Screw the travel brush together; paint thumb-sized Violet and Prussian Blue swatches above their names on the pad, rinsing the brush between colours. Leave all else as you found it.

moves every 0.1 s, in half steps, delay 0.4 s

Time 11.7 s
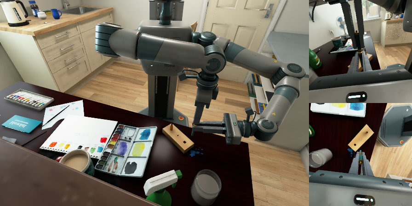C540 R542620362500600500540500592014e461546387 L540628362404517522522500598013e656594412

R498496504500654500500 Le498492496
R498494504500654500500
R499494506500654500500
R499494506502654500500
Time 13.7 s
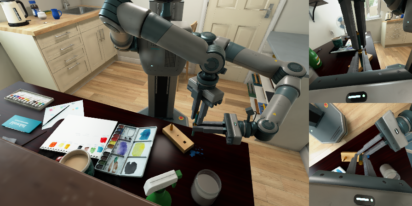C540 R542620362500600500558500419024e468528397 L540628362404517521521500598013e656592412

R498498502500342498500
R498500502500342498500
R498498502498344500500
R498498502498348500500
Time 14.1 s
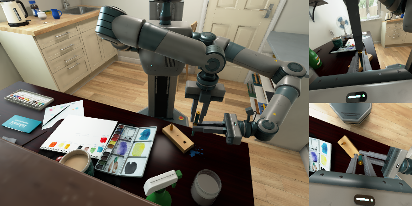C540 R542620362500600500599500483024e464536392 L540628362404517521522500598013e656592412

R498498502498350500500
R498498502500350500500e499532490
R498498502500348500500
R500498502500348500500
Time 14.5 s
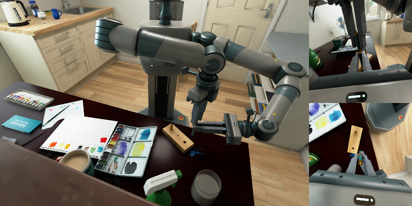C540 R542620362500600500567499574024e462543388 L540628362404517521522500598013e656592412

R500498502500350500500
R500498502500350500500
R498498502500350500500
R498498504500350500500
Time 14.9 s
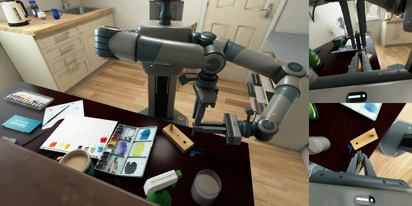C540 R542620362500600500488500599024e461549386 L540628362404517521522500598013e656592412

R498498504498374500500
R498500504498420500500
R498498502500488500485
R498498502500560500500
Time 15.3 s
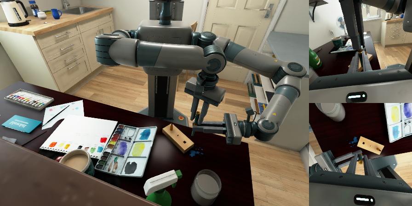C540 R542620362500600501417500556024e460554385 L540628362404517521522500598013e656592412

R498498502500612500500e506482504
R498498502500638500500
R498498502500648500500
R498498502500650500494e505472508
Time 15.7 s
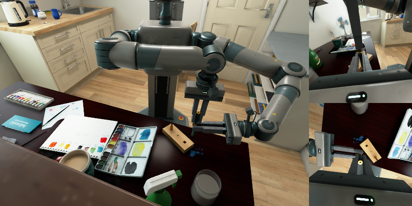C540 R542620362500600500402500521014e460557384 L540628362404517521522500598013e656592412

R498498502500650500500
R498498502500650500500
R498498504500650500500
R498498504502652500500e511468511
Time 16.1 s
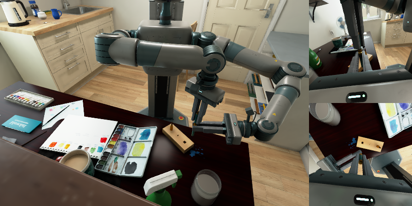C540 R542620362501600500443500582014e460553385 L540628362404517521522500598013e656592412

R498498504502652500500
R498498504502654500500
R498498504502654502500
R498498504502656502500
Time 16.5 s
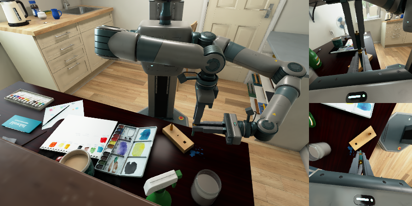C540 R542620361501600500524500597014e460548387 L540628362404517521522500598013e656592412

R498498504502658502500
R498498504500658500500e522456522
R498498504500658500500
R497498506500658500500
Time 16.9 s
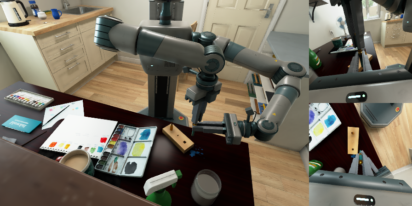C540 R542620361501600500590499544014e462542389 L540628362404517522522500598013e656592412

R499498506502658502500
R500498504502658500500
R500498504502650500500
R500498504502608500500
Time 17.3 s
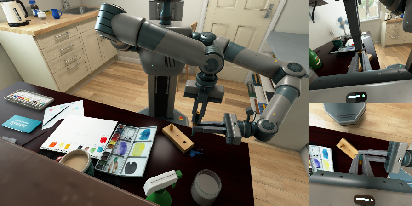C540 R542620361501600500591499458014e464535392 L540628362404517521522500598013e656592412

R498498504500552500510
R498498504500474500500
R498498502500408500500
R498498502500366500500
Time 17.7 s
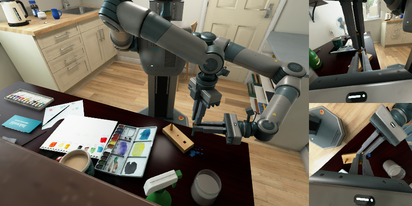C540 R542620361501600500526500403014e468527397 L540628362404517521522500598013e656592412

R498496500500348500500
R498498502500344500500
R498498502498342500500
R498498502498342500500e486546477
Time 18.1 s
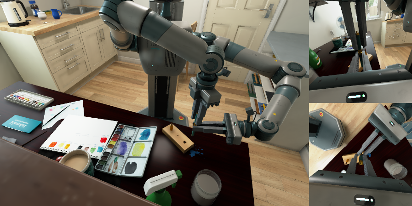C540 R542620362501600500540500408024e468527397 L540628362404517521522500598013e656592412

R498498502498342500500
R500498502500342500500
R500498502500342500500
R498498502500344500500
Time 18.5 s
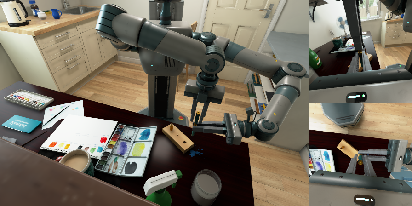C540 R542620362500600501592500462024e464535392 L540628362404517521522500598013e656592412

R498498502500346498500
R498498502500348498500
R498498502500350498500e499534488
R498498502498350500500
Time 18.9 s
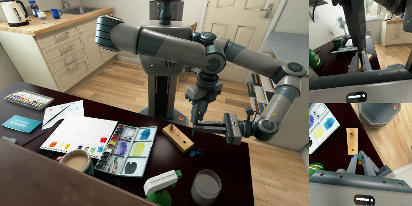C540 R542620362500600500582500558024e462542389 L540628362404517521522500598013e656592412

R498498502498350500500
R498498504498350500500
R498498502500350500500
R498498504500350500500
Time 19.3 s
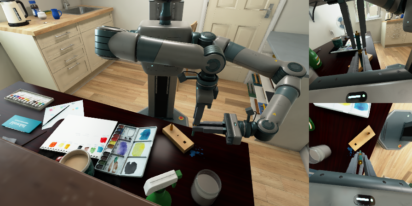C540 R542620362501600501509499600024e461549387 L540628362404517521522500598013e656592412

R498498502500348500500
R500498502498348500500
R498498502498350500500
R498498502498372500500
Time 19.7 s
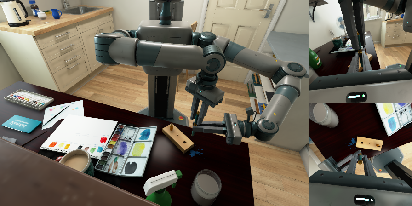C540 R542620362500600500431500573024e460553385 L540628362404517521522500598013e656592412

R498500504500416500500
R498498502500458500500
hold
hold
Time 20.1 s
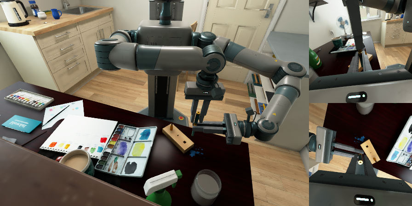C540 R542620362500600500400500496024e460558384 L540628362404517521522500598013e656592412

hold
R500498502500548500485e504490502
R500498502500596500500
R498498502500634500500
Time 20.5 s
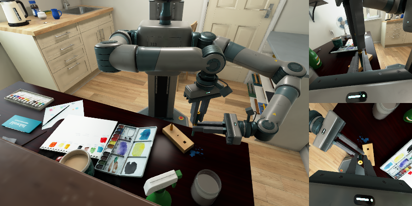C540 R542620362500600500405501469024e460559384 L540628362404517521522500598013e656592412

R498498502500646500500
R498498502500650500494
R498498502500650500500e505474506
R498498502500650500500 L500498502500500498500
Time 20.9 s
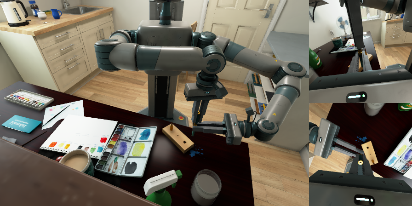C540 R542620362500600501400500499014e460558384 L540628362404517521522500598013e656592412

R498498504500650500500
R498498504500652502500
R498498504502652502500
R498498502502650502500e513470511 L500498502
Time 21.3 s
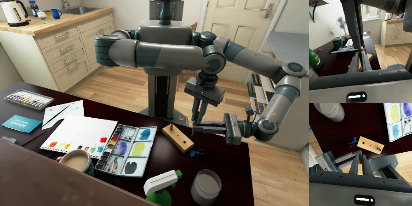C540 R542620362501600501433500574013e460554385 L540628362404517521522500598013e656592412

R498498502500650502500
R496498504500652502500
R496498504500654500500
R496498504502656500500
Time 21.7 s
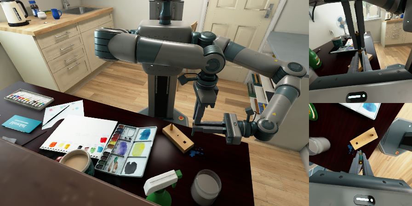C540 R543620362501600500512499599013e460550386 L540628362404517521522500598013e656592412

R498498504502658500500e519460518
R498498504502658500500
R498498504502658500500 L500496500
R498498504502658500500
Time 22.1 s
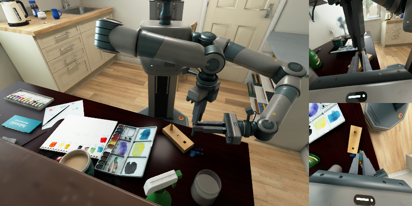C540 R542620362501600500583499556013e461544388 L540628362404518521522500598013e656592412

R498498504502658500500
R498498504502658502500
R500498504502658500500
R500500504502636500500
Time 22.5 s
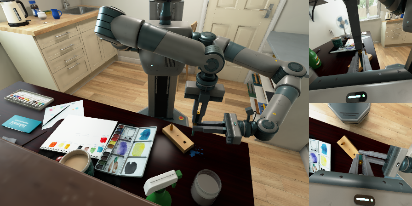C540 R542620361501600500595499470013e463536391 L540628362404518521522500598013e656592412

R500500504500590500500
R498498504500520500510
R498498504500444500500
R498498504500388500500
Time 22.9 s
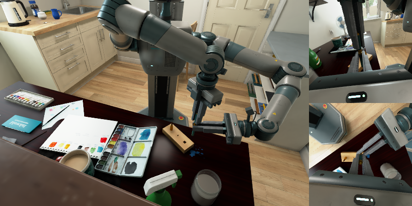C540 R542620361501600500536500407013e467529396 L540628362404518521522500598013e656592412

R498496502500356500500
R498496500500346500500
R498498502500342500500
R498498502500342500500e486548477
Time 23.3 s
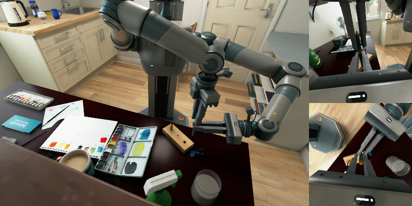C540 R542620362500600500529500404023e469527397 L540628362404518521521500598013e656592412

R498498502498342500500
R498498502498342498500
R500498502500342498500
R498498502500344500500
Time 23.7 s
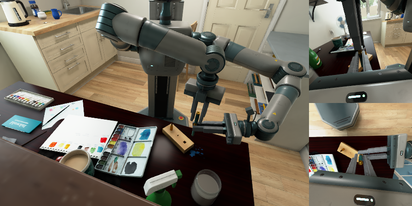C540 R542620362500600501592500460023e465535392 L540628362404518521522500598013e656592412

R498498502500346500500
R498498502498348500500
R498498502498348500500
R498498502498348500500e499530490
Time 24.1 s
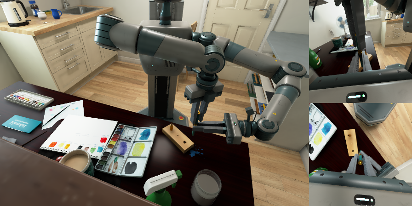C540 R542620362500600501589499546023e462541389 L540628362404518521522500598013e656592412

R500498502500350500500
R498498502500350500500
R500498502500350500500
R498500502500348500500
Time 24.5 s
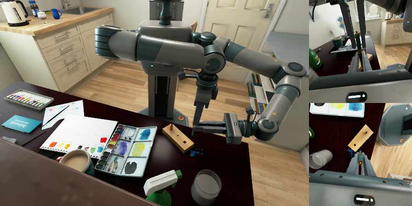C540 R542620362500600500522500598023e461548387 L540628362404518521522500598013e656592412

R498498502500348500500
R498498502500350500500
R498498502498350500500
R498498502498352500500
